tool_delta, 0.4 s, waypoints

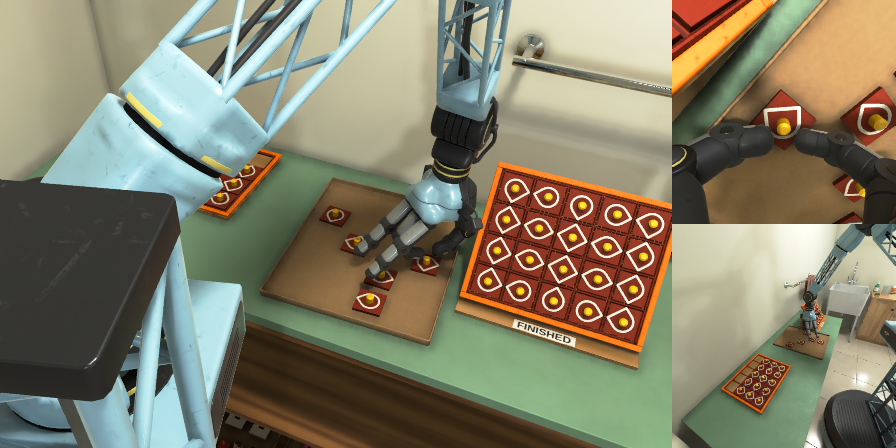R 194 741 805, -7 100 -3, -93 -8 -35, 16, tips 0 -21 158, 30 124 157, 0 19 160, -30 121 160. Camera 772, 2 64 77, 100 -4 0

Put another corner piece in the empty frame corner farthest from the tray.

R500501510500500500488t500505500i500500500m500492500r500504496
